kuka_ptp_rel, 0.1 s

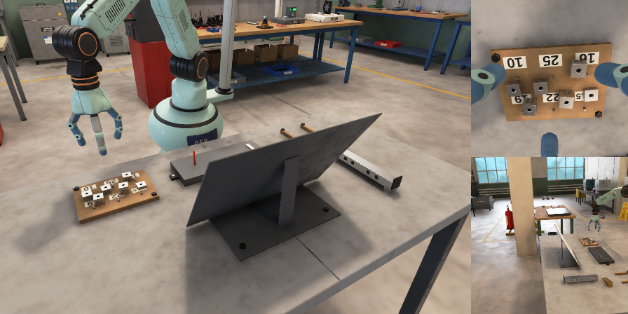R joints 57 24 92 8 60 -113, 281 -431 1021, 0 0 -100, 62 79 0, 87, tips 0 -51 147, 45 26 147, -45 26 147. Torso joints 261. Base. Camera 1085 -549 1400, -71 49 -50, 57 82 0

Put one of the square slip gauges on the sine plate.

PTP_REL {A1 -0.94, A2 0.72, A3 -0.50, A4 -0.09, A5 -0.35, A6 7.59}
GRIP(67.0)
SET_thumb({thumb_x 0.0, thumb_y 3.8, thumb_z 0.1})
SET_index({index_x -4.3, index_y -2.6, index_z 0.0})
SET_middle({middle_x 4.3, middle_y -2.6, middle_z 0.0})
